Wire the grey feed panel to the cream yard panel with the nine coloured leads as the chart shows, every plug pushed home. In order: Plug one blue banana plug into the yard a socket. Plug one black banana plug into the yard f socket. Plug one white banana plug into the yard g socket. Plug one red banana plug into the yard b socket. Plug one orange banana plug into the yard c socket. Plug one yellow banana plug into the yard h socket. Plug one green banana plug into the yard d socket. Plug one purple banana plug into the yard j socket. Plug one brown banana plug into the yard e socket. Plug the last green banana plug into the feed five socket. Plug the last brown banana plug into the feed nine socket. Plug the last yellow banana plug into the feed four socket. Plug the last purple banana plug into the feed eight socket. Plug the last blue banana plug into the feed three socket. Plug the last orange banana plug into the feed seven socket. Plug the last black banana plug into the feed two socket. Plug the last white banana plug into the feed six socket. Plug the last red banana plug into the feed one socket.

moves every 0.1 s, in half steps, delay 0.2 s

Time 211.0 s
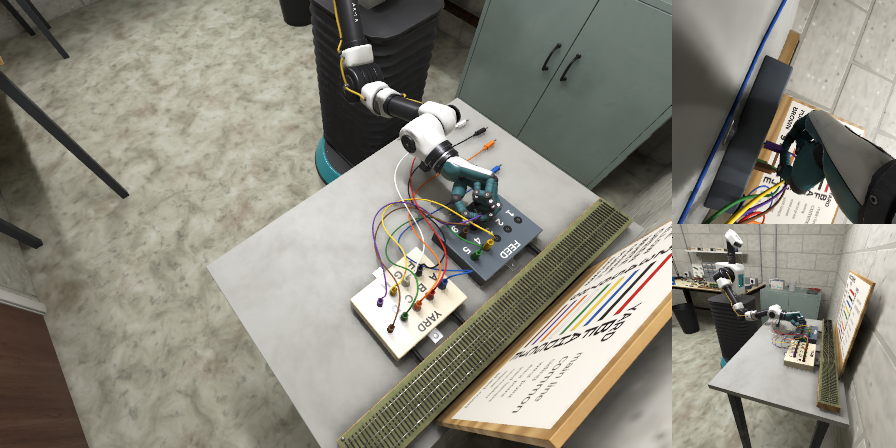C561 R565655332499525403599489496000t515540606i519554608m507545563r490543555l478542551e511663449

R499524502
hold
hold
R501512503
R501502503
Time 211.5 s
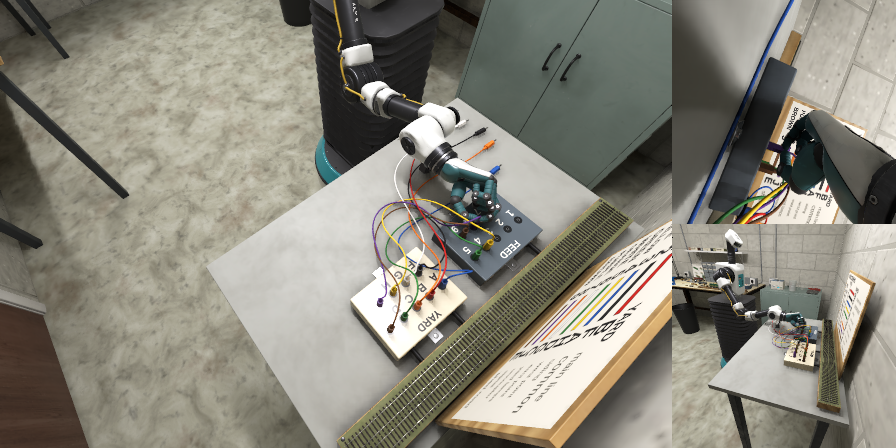C561 R565656331499525403599489496000t515540606i519554608m507545563r490543555l478542551e511663449

R501494503
R501490503
hold
R500490504
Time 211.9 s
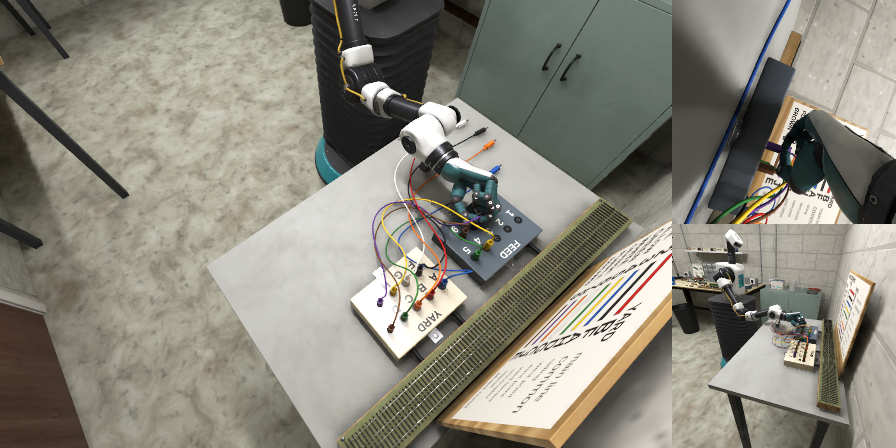C561 R565656331499527404599490496000t516540606i519554608m507545563r490543555l478542551e511663449

Rt503508495i502491495
Rt502507496i501492496
Rt502508495
R500494504t501507496i501493496m500500501r500499501l500500501
R500496504t501502498i500499498m500499505r500498504l501498503
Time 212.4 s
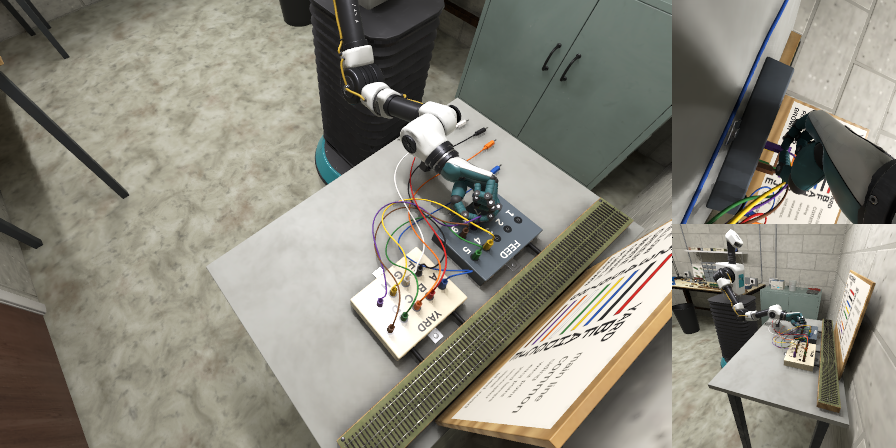C561 R565656332499527404599490496000t517539606i519554608m507545563r490543555l478542551e511663449

Rt501496500i500505500m500499510r500498508l501498506
R500494504t501494501i499508500m500500507r500499506l501498507
R502488512503502499500t500494500i499508500m500500503r500499503l500499505
R503478519508504497500t500496500i499504500m500500502r500500502l500499503
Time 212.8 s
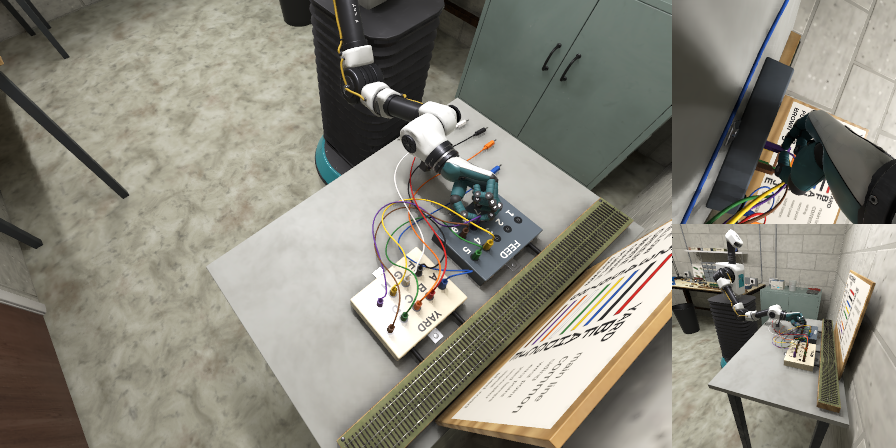C561 R565655332499526404599489496000t518536606i519558608m507543571r490541562l479540556e511663449

R508472532521506491500t500499500m500500502r500500502
R513470542539512484500
R518474549551518476500m500500502r500500502
R521480552556520476500
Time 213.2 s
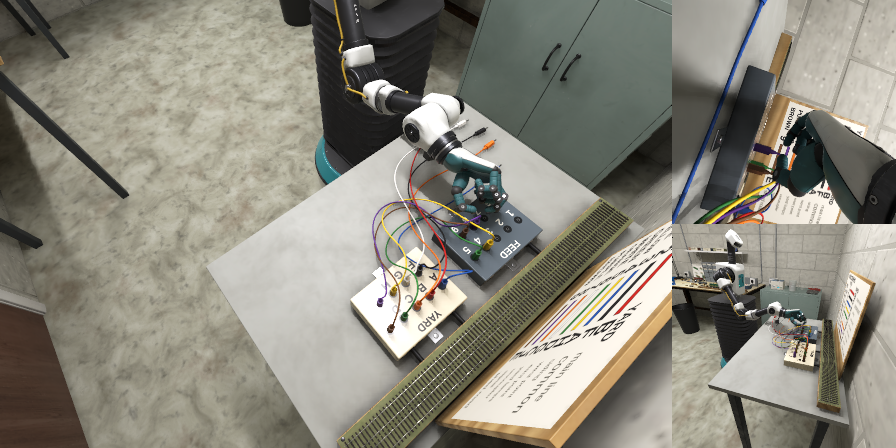C561 R566652337497539408598485490005t518533606i518562608m507544573r490541564l479539559e513663450

R524490551556520476500r500499501
R524496551556520476500
R525504549557520474500
R527506550558520475500
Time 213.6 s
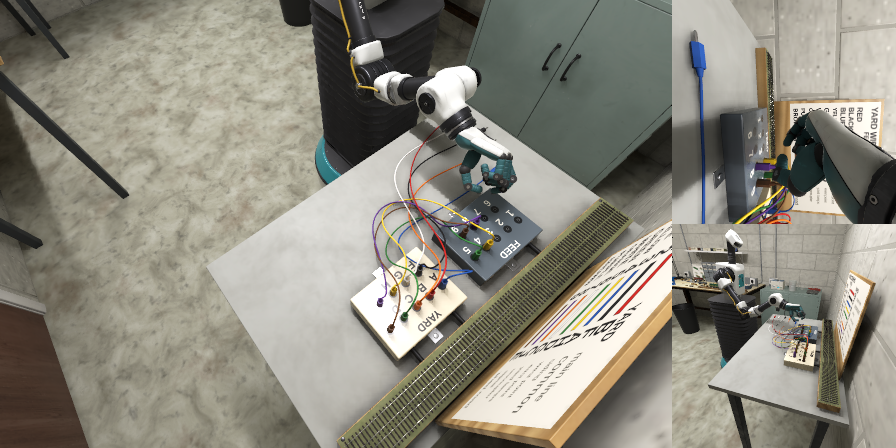C561 R570651347495571430592476469005t518533606i518562608m507543574r490540566l479539559e521660449

R527510548558520475500
R525514548556520476500
R526518546556520476500
R524520545556520476500
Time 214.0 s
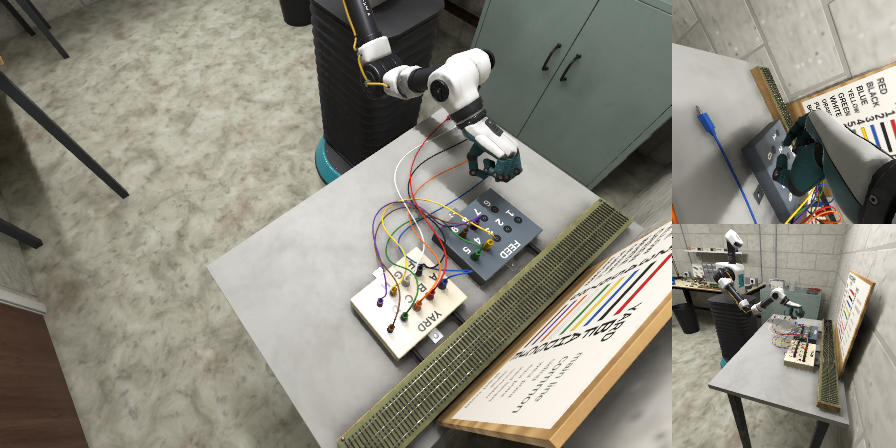C561 R575655358502592462582477448005t518533606i518562608m507543574r490540566l479539559e525657447

R525524543557520474500
R523528542557520474500
R521530537553518477500
R517530531545516480500
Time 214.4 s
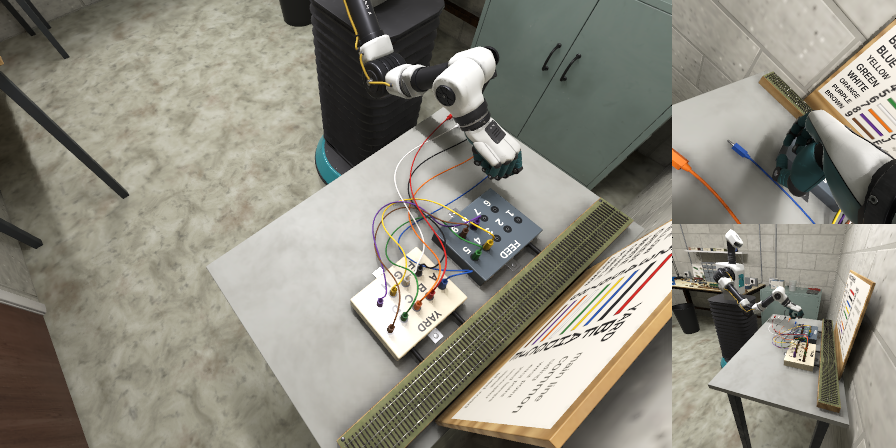C561 R581660367516599498571487430005t518533606i518562608m507543574r490540566l479539559e525656446

R512532523535512484500
R509534519524508489500
R505526513514504493500
R503512508
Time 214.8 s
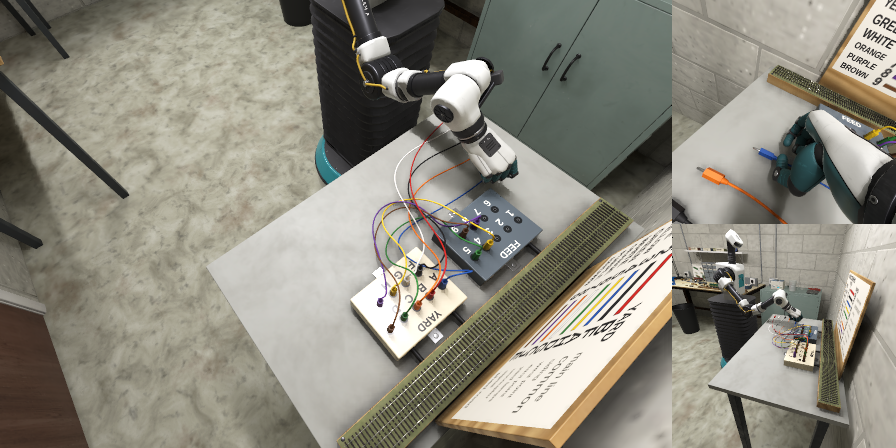C561 R584667373528594521563499423005t518533606i518562608m507543574r490540566l479539559e523657446

hold
R501498503500500500500
hold
R501498503
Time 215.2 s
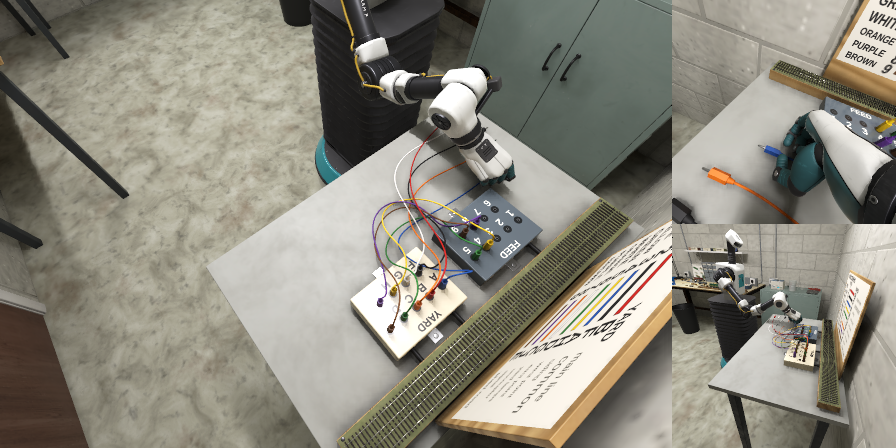C561 R584669374529593523563500422005t518533606i518562608m507543574r490540566l479539559e522657446

R501506503
R501516503
R501524503
R501522503
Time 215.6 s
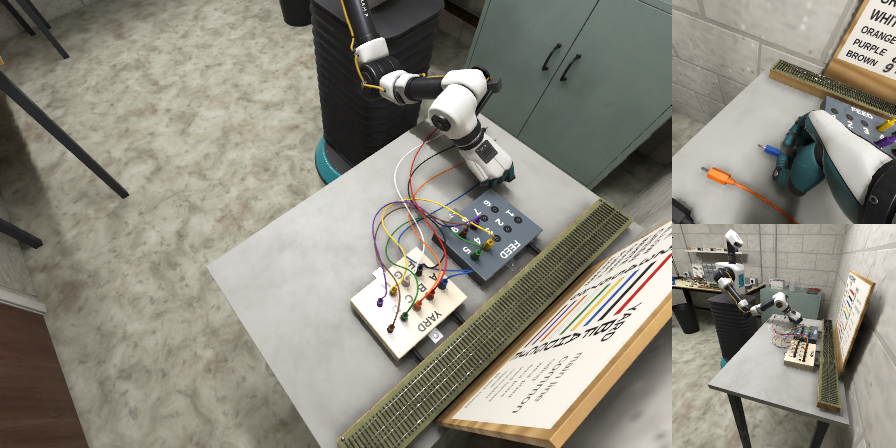C561 R585671374529593524563500422005t518533606i518562608m507543574r490540566l479539559e522658447

R501518503
R499514502
hold
Ri500499500
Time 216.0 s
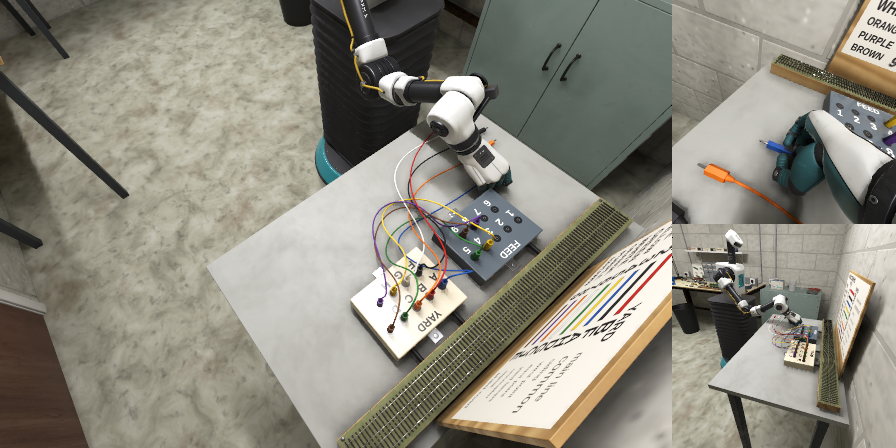C561 R585674374529593523563499422005t518533606i518562608m507543574r490540566l479539559e522659448

Rr499501501
Rt499500501
hold
Rt499504501i500495501
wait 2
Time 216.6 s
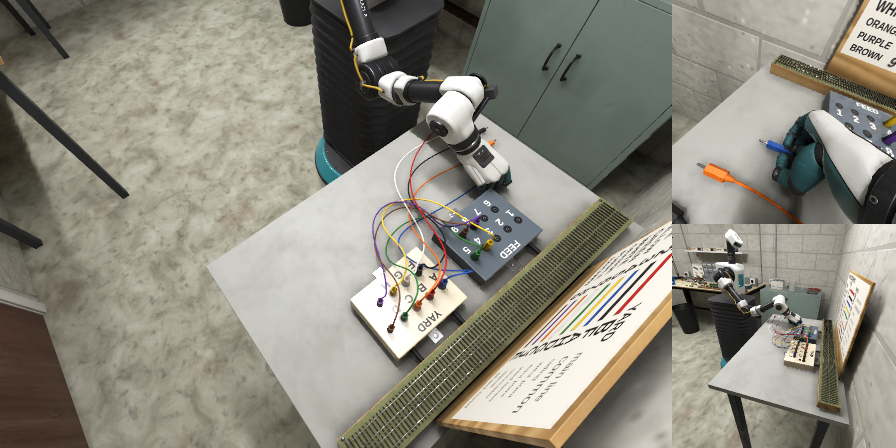C561 R585674374530593522563499422004t518533606i518561608m507543574r490540566l479539559e522659448

R499510502t499498500i500499500r501500500
R499510502504500502500t500502499i501496498m500500499r501500499
Ri501496498m500500498r500500498l500501498
R499506502t500503499i501496498m500500497r500500497
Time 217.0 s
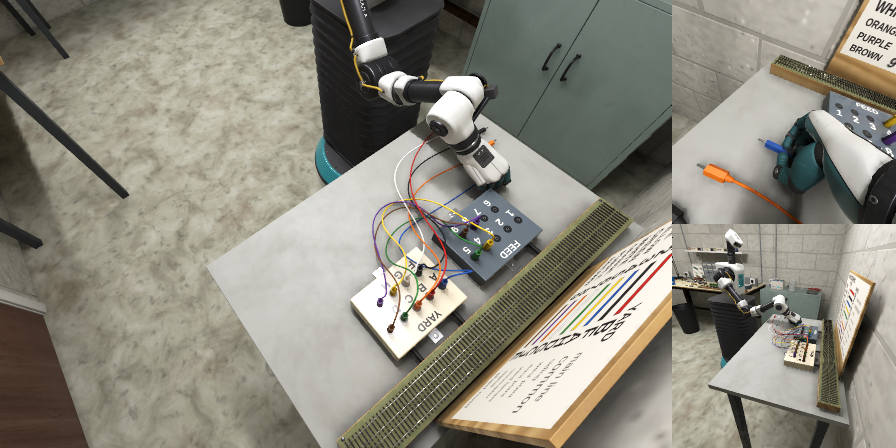C561 R585674374530593522563499422000t518535606i519557607m507543574r490540566l479539559e522659448

R499498502t500504499i501496499m500500497r500500497l501500497
R499486502t499505498m500500497l501501498
R499472502t499506498i500496498m500500497r500501498l501501498
R499456502t500507497i500494497m500500497r500501498l500501498
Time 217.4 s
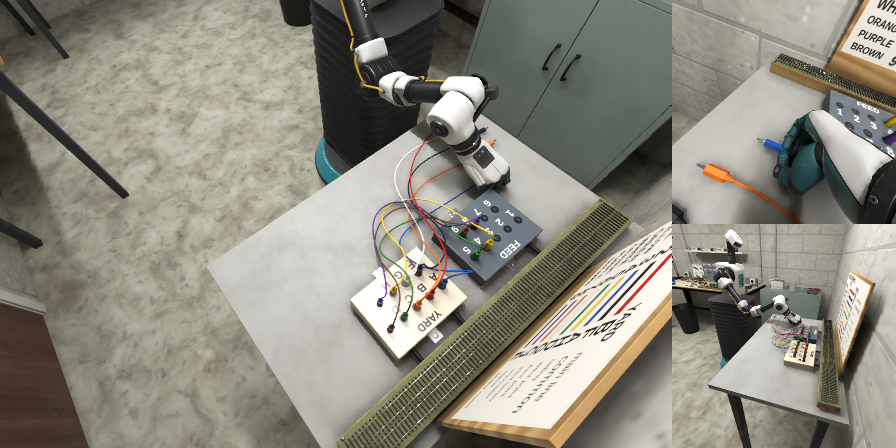C561 R585674374529593524562500422000t518536606i520554607m507543570r490540562l479540556e522659447

R500448504m500500497r500500497l500500498
R501454503t501504499i501496499m500500497r500500497l500500498
R501472503m500500497l500501498
Ri501496498r500501498l500501498
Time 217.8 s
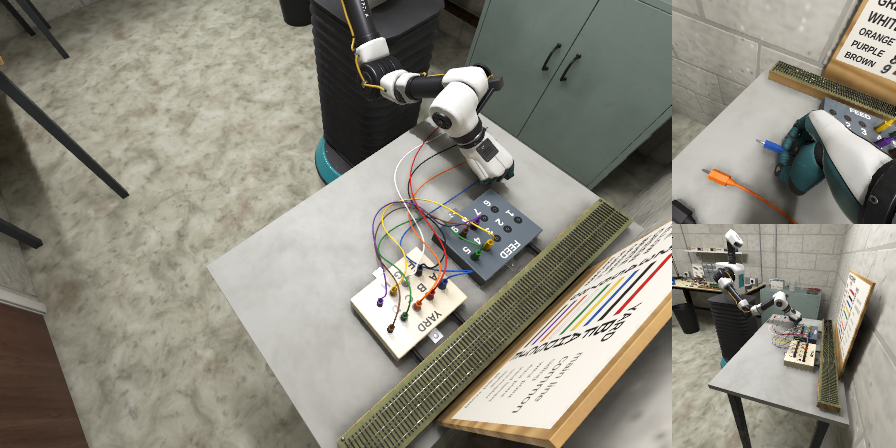C561 R585666374529593524562500422000t518538605i519554607m507543566r490540559l479540554e523656445

Rt501505498i501495498m500501498l500501498
hold
R501494503497500501500r499501499
R500484500491498507500
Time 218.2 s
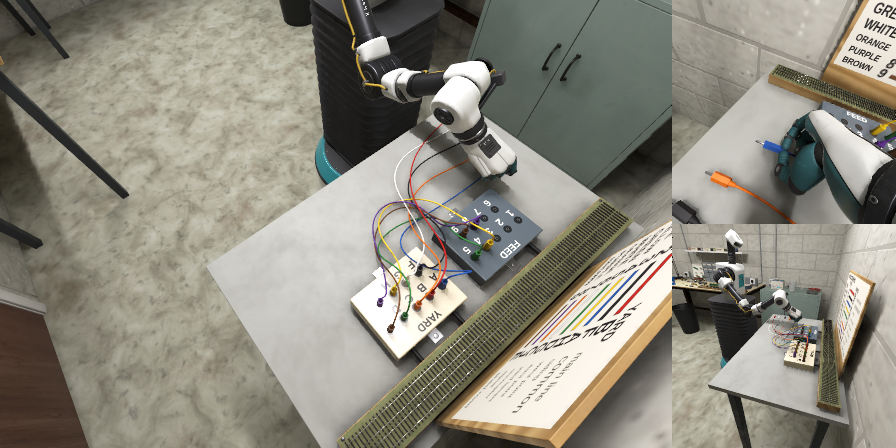C561 R585665373529593524563501422000t518538606i520554608m507544564r490541557l478542551e523656445

R500470496480498516500
R498456480467496527500t500506497i500495497m500501499r500501499
R498450464455494535500
R496450453450494542500i501494497r500501499
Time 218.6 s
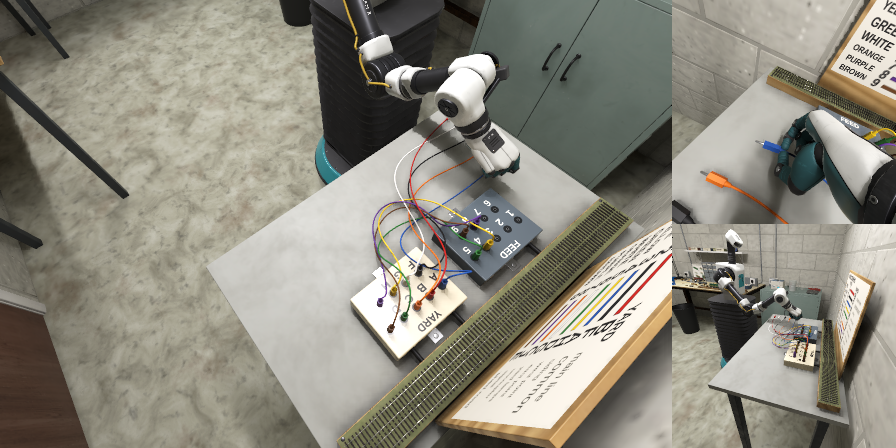C561 R584661371520597513564497423000t518538606i519553608m507545563r490542557l478542551e528654445

R495458446447494543500t501508496i501493496
R493464440447494543500t502509495i502492495
R491470440447494543500t502510495i502491495
R489472439447494543500t502511494i502490494
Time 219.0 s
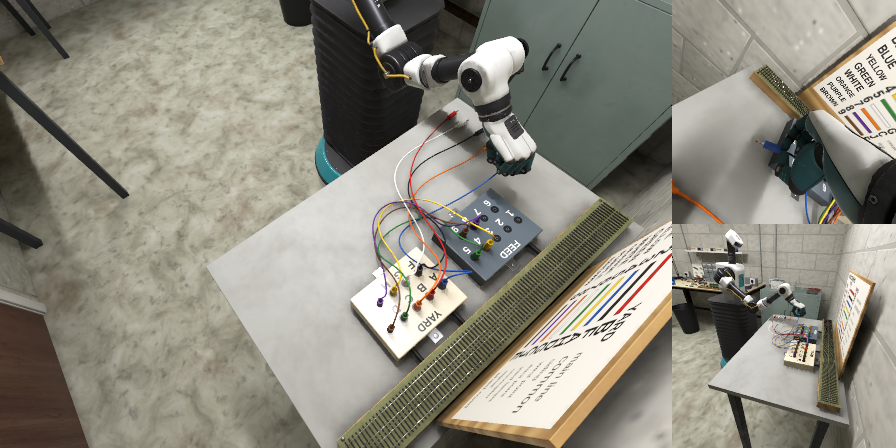C561 R582653359493598480569490428000t517538606i519553607m507545563r490543556l478542551e538648446

R491476438448492541500t502512493i501489493
R490480435448492541500t502513493
R490484435447494543500
R489490434445494542500
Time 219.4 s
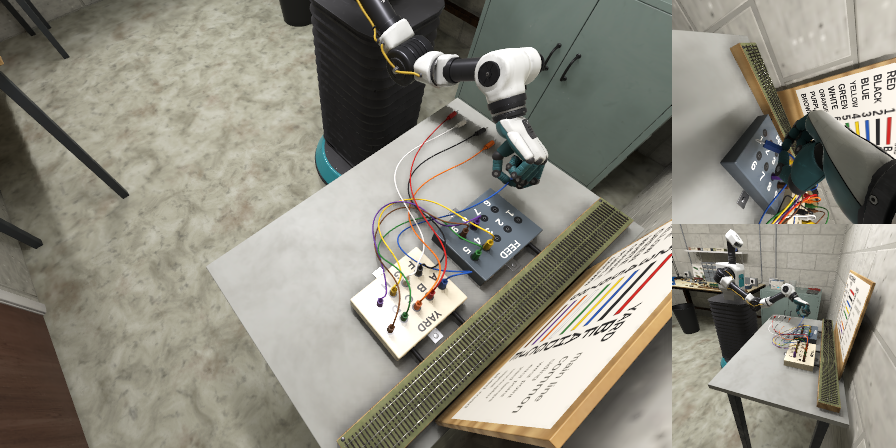C561 R579648345470580448575487435000t517538606i519553607m507545563r490543556l478542551e541645447

R488492436448494541500
R487500443454494537500
R488504451459494530500
R490510463469494522500
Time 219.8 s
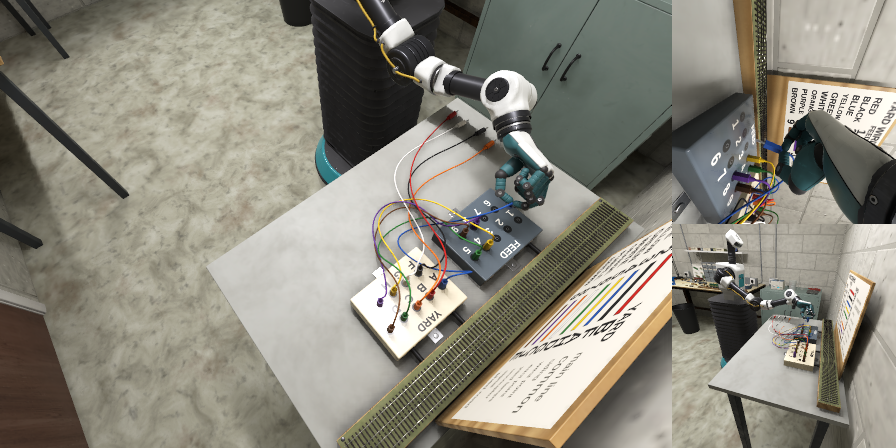C561 R576646331454548425581488442000t517538606i519553607m507545563r490543556l478542551e540645446

R491512475479496515500
R494512489490498509500t502511494i502491495
R498514499t501507496i501494497
R498510504t501506497i501495497
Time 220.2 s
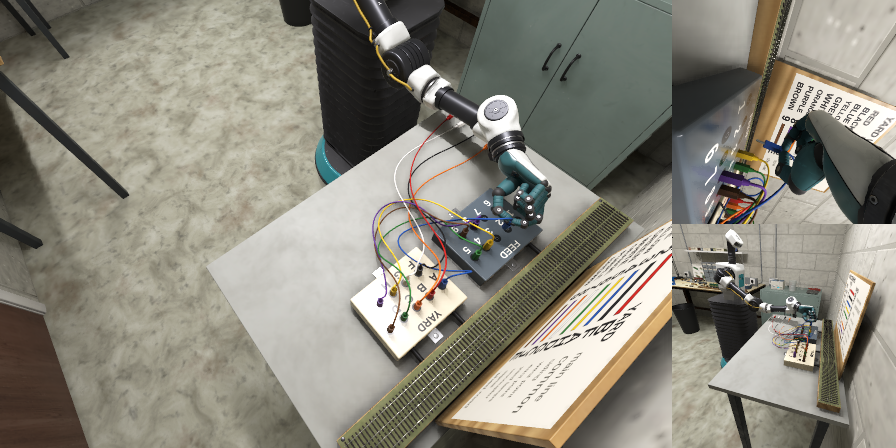C561 R574648325451530418584489446000t517538606i519553607m507545563r490543556l478542551e537645444

R499506502i501495497
R499500502
hold
R500496504
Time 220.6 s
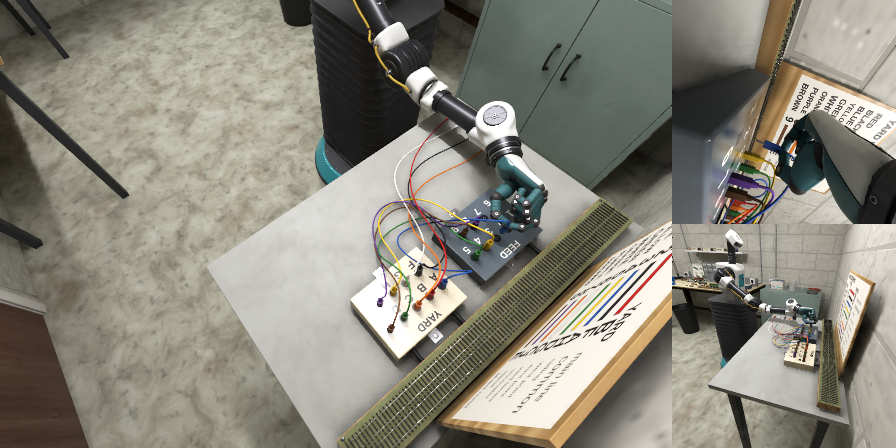C561 R575650325451529418584490446000t517538606i519553608m507545563r490543556l478542551e537646444

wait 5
R497496501
R494498498
R493500497
R493502497
R496502500
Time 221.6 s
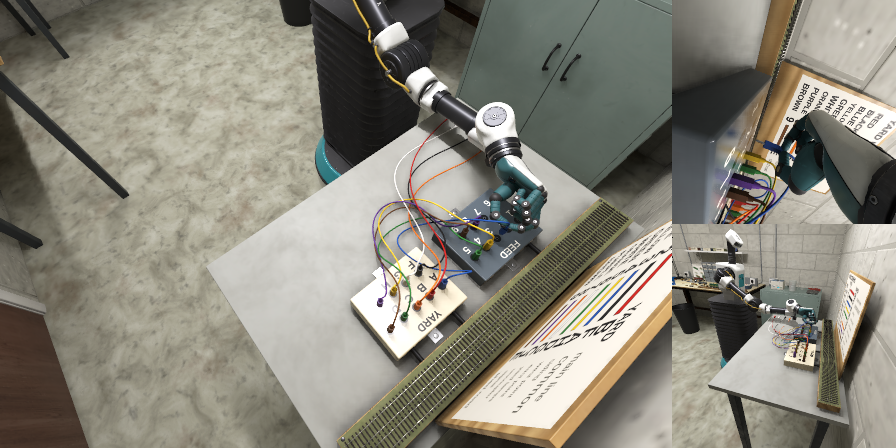C561 R574650324451529418584489446000t517538606i519553608m507545563r490543556l478542551e536646443

R497502501
R501504503
R501506503
R500504504
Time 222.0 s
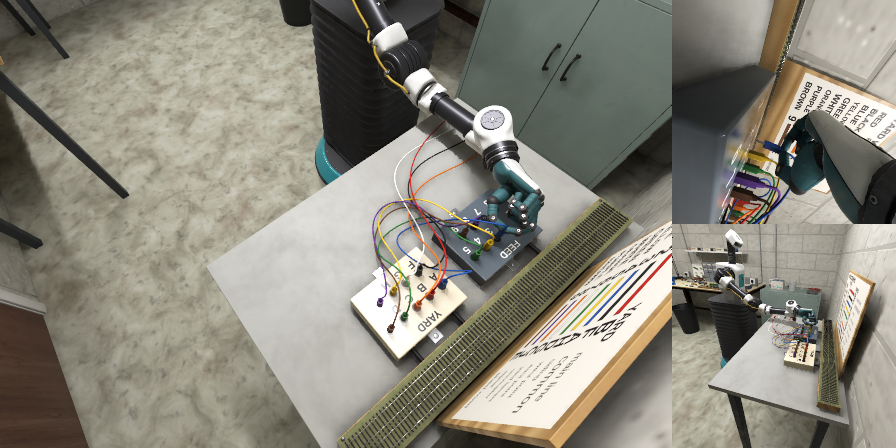C561 R573652324451529418584490446000t517538606i519553608m507545563r490543556l478542551e536646443

R500502504
R501502507497500501500
R504500510496500505500
R504500510
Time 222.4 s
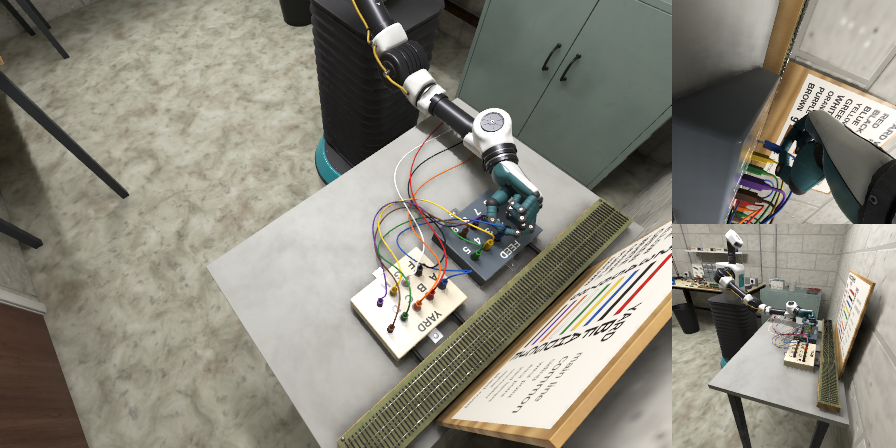C561 R573653324451529418584489446000t517538606i519553608m507545563r490543556l478542551e535646443

R506500511498500506500t502507496i501493496
Rt502509495i502492495
Rt502510495i502491495
Rt502511494i502490494
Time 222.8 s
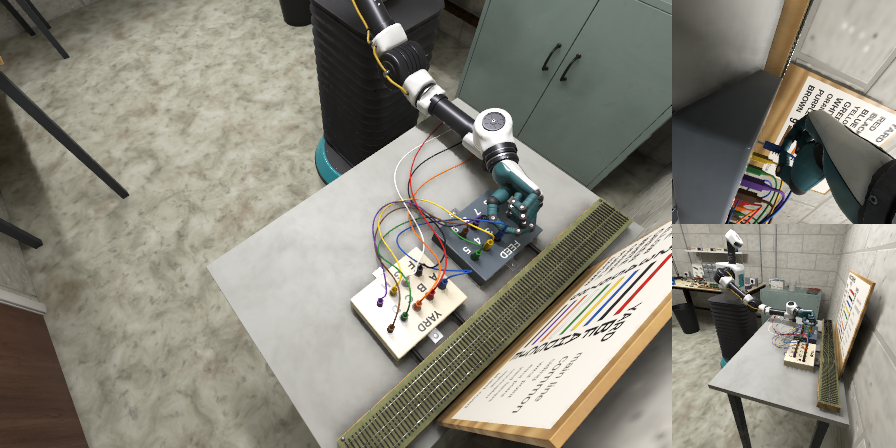C561 R574653325450526417584491447000t516538606i519553608m507545563r490543556l478542551e536647444

Rt502512493i500488493
Rt503513493i501487492
R498502504t503513492
R498508504
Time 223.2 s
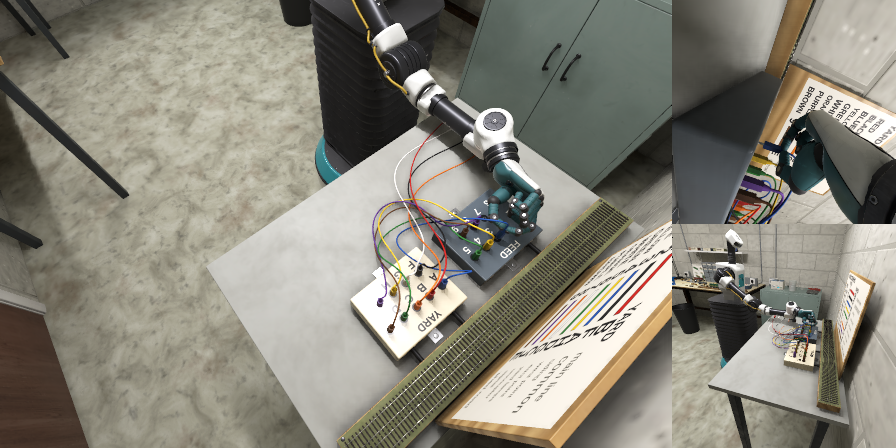C561 R574653325450526417584491447000t516539606i519553608m507545563r490543556l478542551e536647444

R498516504
R498522506
R498522506
R498526506
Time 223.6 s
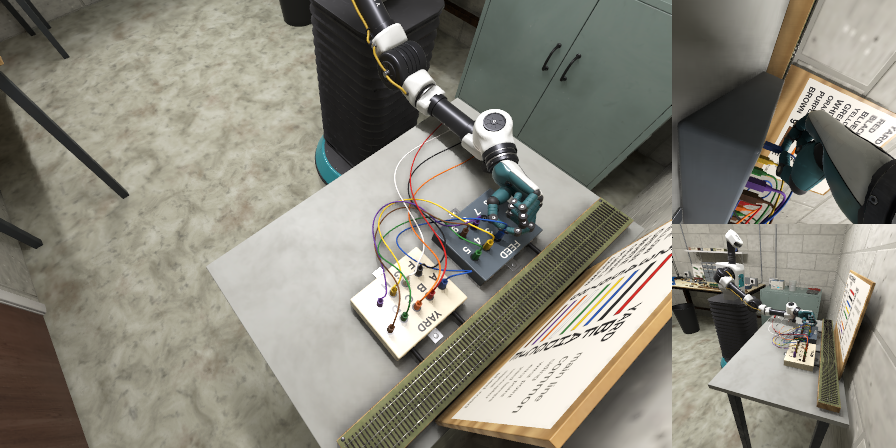C561 R574655325450525417584491447000t516539606i519553608m507545563r490543556l478542551e535647444

R497528503
R497528503
hold
hold
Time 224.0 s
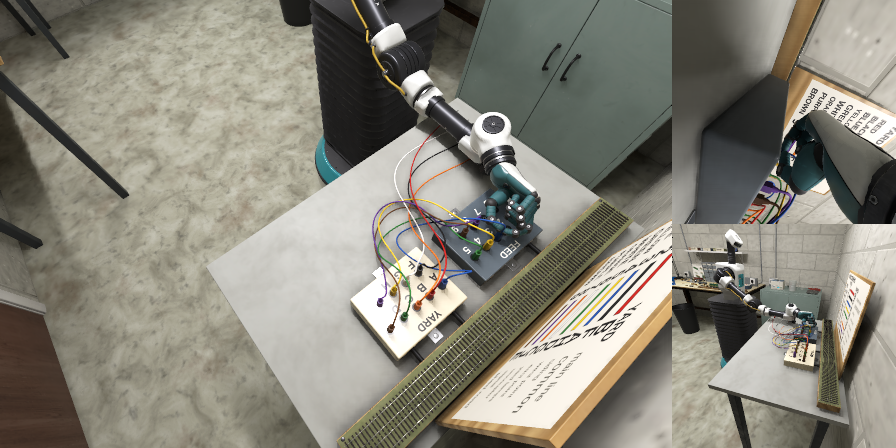C561 R574656325450525417584490447000t515539606i519553608m507545563r490543556l478542551e535647443

R498514504
R498504504
R498496504
R498490504
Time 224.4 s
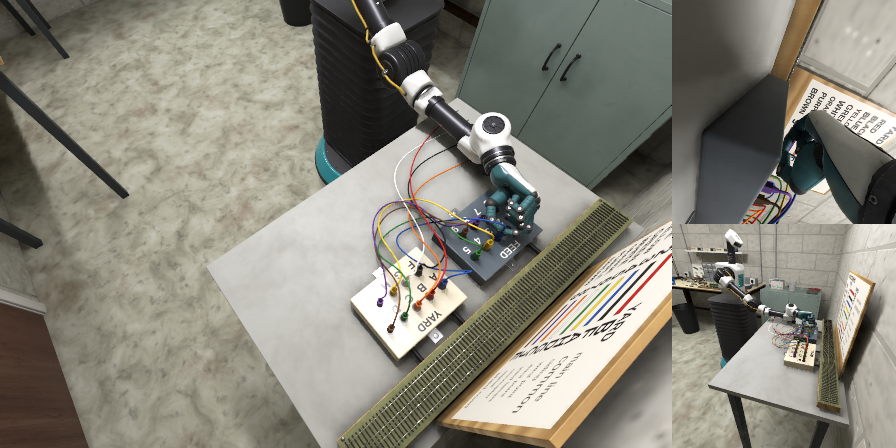C561 R574656325450525417584490447000t516539606i519553608m507545563r490543556l478542551e535647443

R498490504
R498490504
Rt502510495i502491495
Rt502506497i501494497
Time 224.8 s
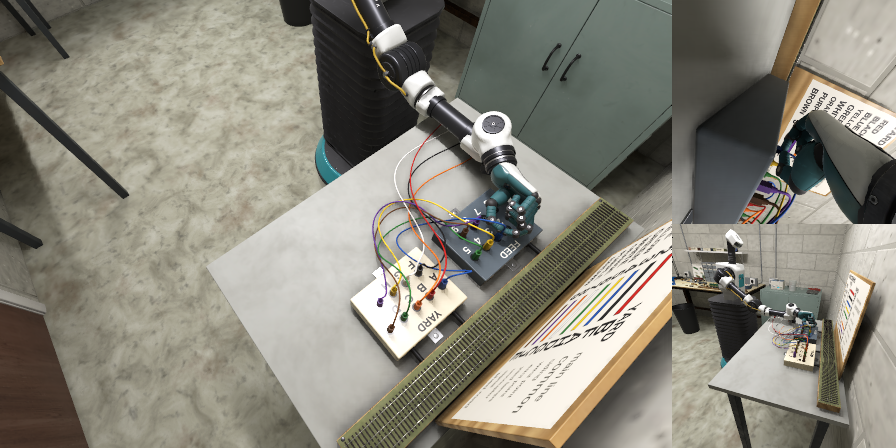C561 R574656325450526417584491447000t516538606i519553608m507545563r490543556l478542551e535647444

Rt502508496i502493496
R498494504t501507496i501494496m500499501r500500501
R500496504t501502498i500500498m500499505r500498503l501499503
Rt500496500i499506499m500497508r500499505l501497505
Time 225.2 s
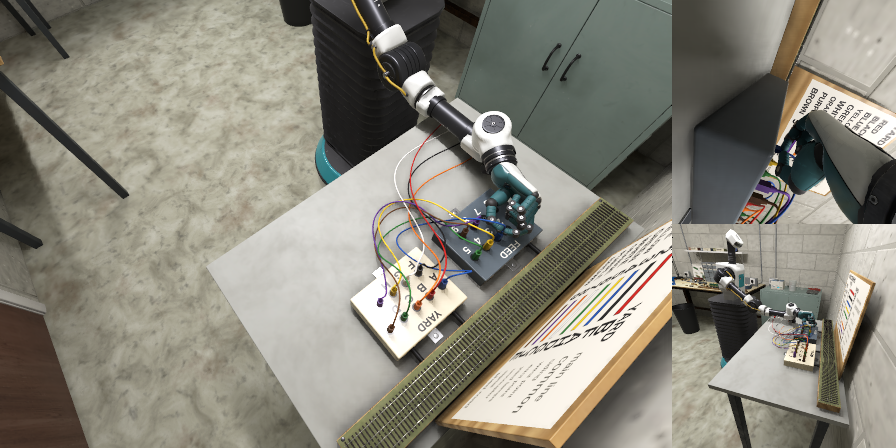C561 R574656325450526417584491447000t517538607i519553608m507545563r490543556l478542551e535647444

R500494504t500494501i499508500m500499507r500499505l500498504
R503486512503500499500t500494501i499508500r500499504
R508476523506500496500t500497500i499504501m499501505r500500502l500500502
R512470540514502487500r500500502
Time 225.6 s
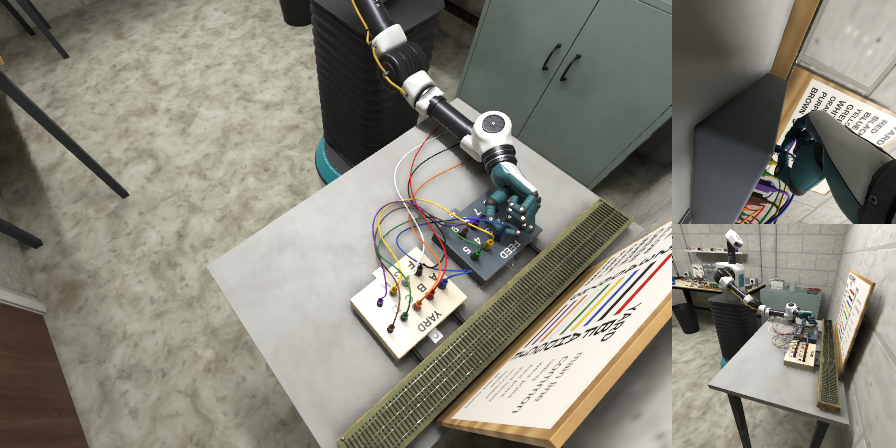C561 R574655325450526417584491447002t517534607i519559608m507543570r490541561l478539556e535647444

R512470555528504475500m500500502r500500502
R514474569541506465500m500500501r500500502l500500502
R515482578547506461500r500500502
R513490582549506460500
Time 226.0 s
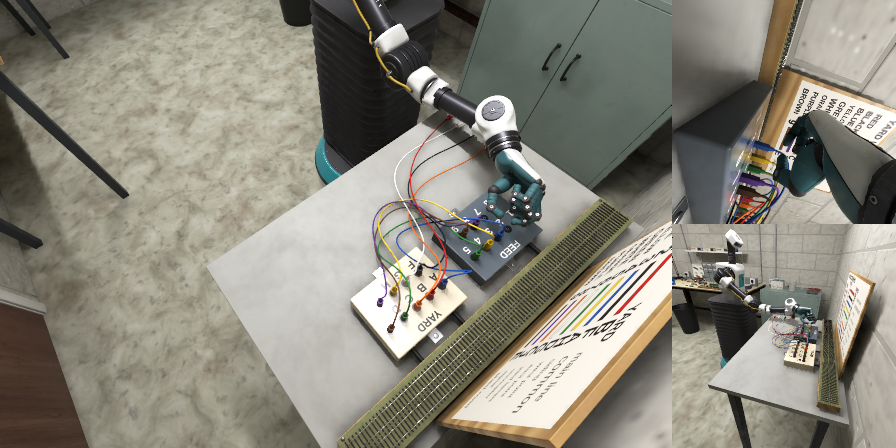C561 R576651333453542422582488444005t517532607i518562608m506543574r490541564l478539557e539650449

R513498583550506458500r500499501l501500501
R511500583550506458500
R510506585552506459500
R508508584552508459500
